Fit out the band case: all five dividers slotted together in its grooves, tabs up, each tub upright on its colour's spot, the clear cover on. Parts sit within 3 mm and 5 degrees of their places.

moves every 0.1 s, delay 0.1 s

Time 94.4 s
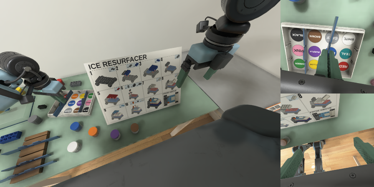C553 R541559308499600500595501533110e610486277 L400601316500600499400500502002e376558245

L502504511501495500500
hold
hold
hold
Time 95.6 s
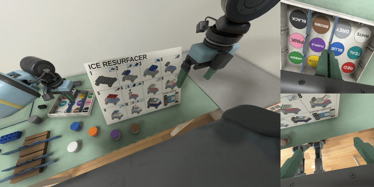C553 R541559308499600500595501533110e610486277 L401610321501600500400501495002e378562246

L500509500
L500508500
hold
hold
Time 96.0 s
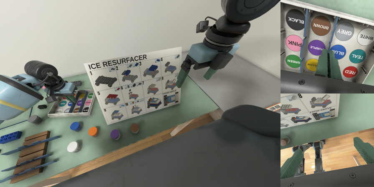C553 R541559308499600500595501533110e610486277 L401613321502600500400502495002e378563246

L500500500
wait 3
L500500500500500500516
hold
hold
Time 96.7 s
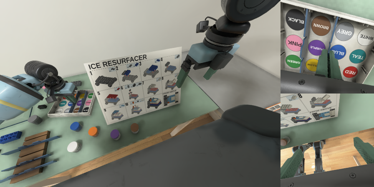C553 R541559308499600500595501533110e610486277 L401613321502600500400502495018e378563246

hold
L500497500
L500491500
L499483496500502500504
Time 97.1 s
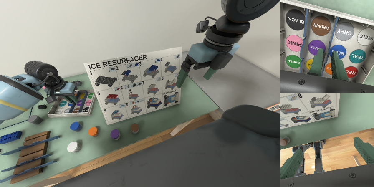C553 R541559308499600500595501533110e610486277 L401611321502600500400502495018e378563246

L497475485500507500500
L493474471500513500500
L490483457500520500500
L488494449500526500500
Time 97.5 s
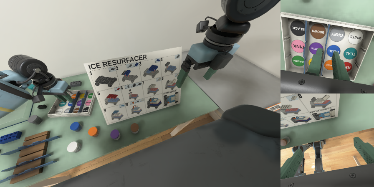C553 R541559308499600500595501533110e610486277 L399601309501600501401501515022e370559237

L487499445499530500500
L488500445499532500500
L488500445499533500500
L488501445499533500500
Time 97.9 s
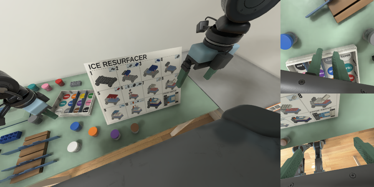C553 R541559308499600500595501533110e610486277 L393601285500600501418500558022e360556214

L488501445499532499500
L488502446499529499500
L488503446499527499500
L489504453500522499500
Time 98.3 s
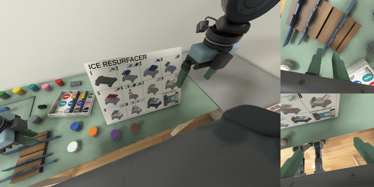C553 R541559308499600500595501533110e610486277 L388602264501600500448500585022e357547189

L492503466500514500500
L495502479499508500500
L498501491
hold
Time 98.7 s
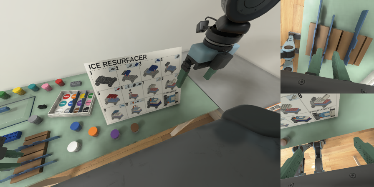C553 R541559308499600500595501533110e610486277 L385603251501600500465500594022e359541178

hold
L500504501
L500509501
L500515500
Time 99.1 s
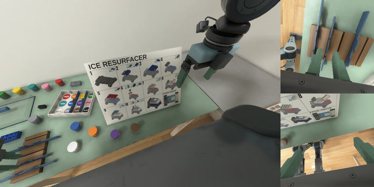C553 R541559308499600500595501533110e610486277 L385604251501600500465500594022e358542178

L500519500
L500516500501500500500
L500511500
L500505500
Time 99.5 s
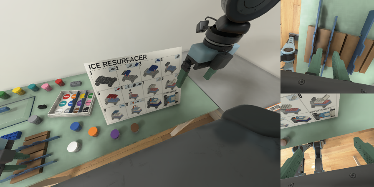C553 R541559308499600500595501533110e610486277 L385612251501600501465500594022e358543178

hold
hold
L500500500500500500478
hold
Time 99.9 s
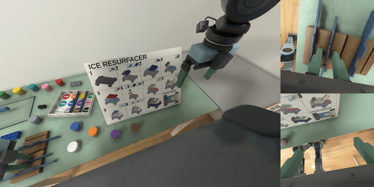C553 R541559308499600500595501533110e610486277 L385612251501600501465500594010e358543179

hold
hold
hold
hold
L500492500
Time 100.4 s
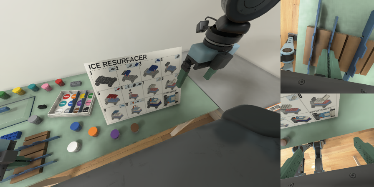C553 R541559308499600500595501533110e610486277 L385612251501600501465500594002e358543179

L500482501
L500471507500497500500
L501465517500493500500
L501475534499485500500
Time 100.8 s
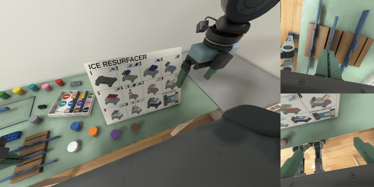C552 R541559308499600500595501533110e610486277 L385599256501600501458500591002e358543181

L502488549500477501500e497521554
L503497556500472501500e500519558
L503499558501468501500
L503501556501467501500
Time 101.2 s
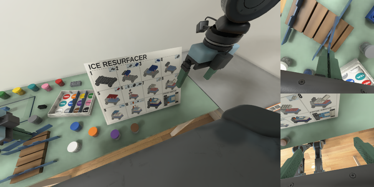C553 R541559308499600500595501533110e610486277 L387597280501600500423501564002e358552205

L503501555501467501500
L502502556500467501500
L502504556500467500500
L503507555501470500500
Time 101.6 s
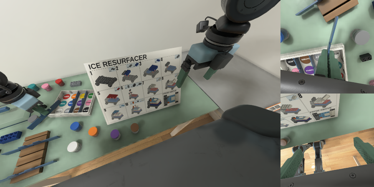C553 R541559308499600500595501533110e610486277 L388598305501600499402501519002e366557229

L502510551501475501500
L501510539501482501500
L501508525501490501500
L500505512501496501500
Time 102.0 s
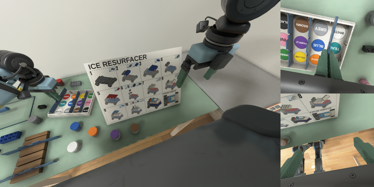C553 R541559308499600500595501533110e610486277 L389601319501600499400501497002e375558244

L499502504
hold
hold
L500506499
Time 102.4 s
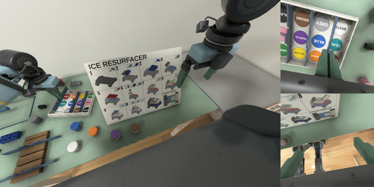C553 R541559308499600500595501533110e610486277 L389602320500600500400500496002e375558245

L500511499501500499500
L500513500
L500511500
L501511500500500499500
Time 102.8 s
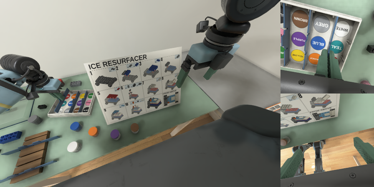C553 R541559308499600500595501533110e610486277 L389607320501600501400501496002e375560244

L500510500
L500510500
L500510500
L501510500
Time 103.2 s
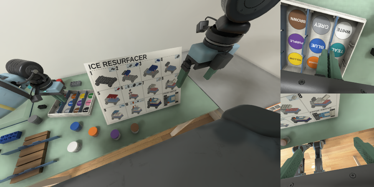C553 R541559308499600500595501533110e610486277 L389611320502600501400502496002e375562243

L501508500
L500504500
hold
hold
L500500500
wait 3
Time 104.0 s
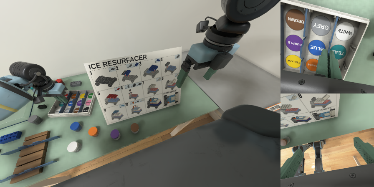C553 R541559308499600500595501533110e610486277 L389613320502600501400502496002e376563243

L500500500500500500516
hold
hold
hold
L500498500
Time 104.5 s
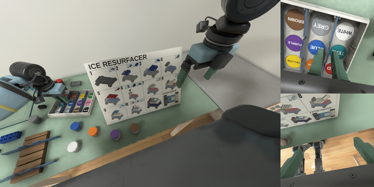C553 R541559308499600500595501533110e610486277 L389613320502600501400502496018e376563243

L500493500
L499485497500502500504
L497475490500506500500
L494473479500512500500
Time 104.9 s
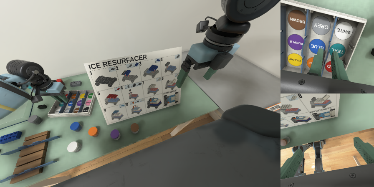C553 R541559308499600500595501533110e610486277 L388606318502600501400502500022e374560242

L490481465500521500500
L488492455500527500500
L488498454499529500500
L489500457499530500500
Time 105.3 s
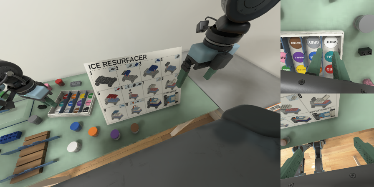C552 R541559308499600500595501533110e610486277 L384601301501600501407501536022e364557226

L489501459499531500500
L489501458499531500500
L489501457500530500500
L488502456500530499500
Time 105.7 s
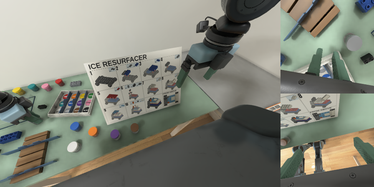C553 R541559308499600500595501533110e610486277 L379601282501600501433500575022e359554207

L488503456499528499500
L490504459499523500500
L493503471500515500500
L496502483500508500500
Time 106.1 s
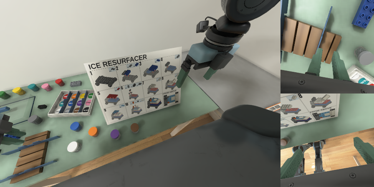C552 R541559308499600500595501533110e610486277 L374603267501600501461499592022e357548189

L498501493499503500500
hold
hold
L499500500500500500500
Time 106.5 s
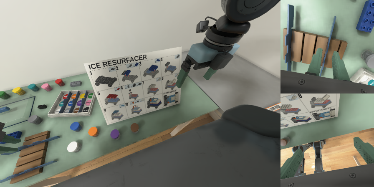C553 R541559308499600500595501533110e610486277 L374603264501600500465500594022e357547187

hold
L500500500
L500502500
L500505500
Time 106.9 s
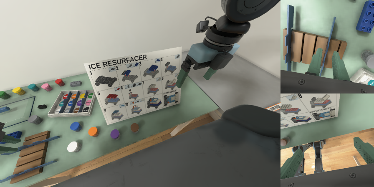C553 R541559308499600500595501533110e610486277 L373603264501600500465500594022e357547187

L500510500
L501516500
L501519500
L500515501
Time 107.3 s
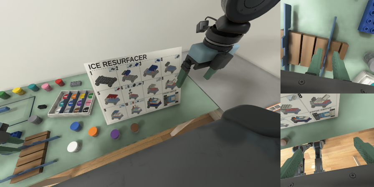C553 R541559308499600500595501533110e610486277 L374610264501600500465500594022e357548188

L500509500
hold
hold
L500500500500500500478
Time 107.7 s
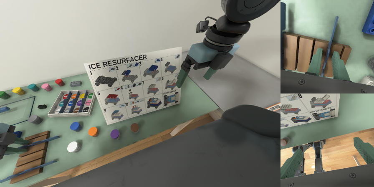C553 R541559308499600500595501533110e610486277 L374612264501600500465500594022e358549188

hold
hold
hold
hold
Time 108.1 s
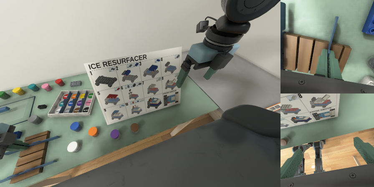C553 R541559308499600500595501533110e610486277 L374612264501600500465500594002e358549188

hold
L500492500
L500483501
L502472506500501500500
L504466513
